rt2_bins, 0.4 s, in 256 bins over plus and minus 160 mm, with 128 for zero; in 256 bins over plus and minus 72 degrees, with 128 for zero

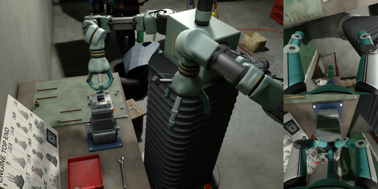R 444 -108 219, 11 35 -93, -64 74 20, 21, tips 0 -19 133, 16 9 133, -15 9 132. L 338 302 386, 0 0 -100, 0 -100 0, 142, tips 0 82 147, 71 -41 147, -71 -41 147. Base. Camera 790 778 971, -41 -66 -63, -86 51 3

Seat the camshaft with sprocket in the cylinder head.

0 128 128 127 128 128 128 217 128 128 128 128 128 128 127 128 128 128 128 128 128 128 128 0 128 128 128 128 128 128 128 128 128 128 128 128
